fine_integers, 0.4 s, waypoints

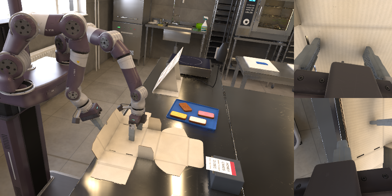R 356 -48 68, 46 24 -86, 88 3 48, 0. L 511 33 15, 0 1 -100, -12 -99 -1, 93. Base. Camera 725 -863 691, -17 87 -46, 97 24 9
35607,-4826,6765,19301,21096,7458,0,51086,3324,1507,-31308,1880,2,9312,0,0,0

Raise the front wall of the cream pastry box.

41920,-4491,5998,20249,21682,6243,0,50922,3452,804,-31070,1822,133,9356,-4,2,1
